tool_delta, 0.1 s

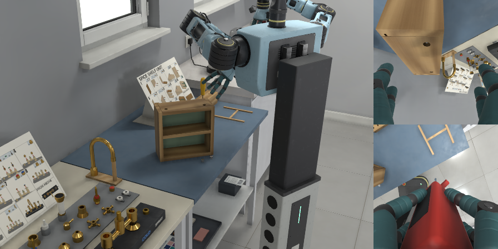R 367 552 2179, 0 100 -1, 81 1 58, 21, tips 18 -19 130, 19 19 130, -19 16 130, -19 -16 130. L 108 716 1868, -68 71 -18, 25 -1 -97, 112, tips 19 66 131, 19 -66 132, -19 -66 131, -19 66 131. Base. Camera 1869, 0 43 90, 100 0 0

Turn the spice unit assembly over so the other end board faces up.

R494492494499501500485t498526488i504461476m504461472r504539473 L496507502501500499500i500500500m500500500r500499500 B500500500
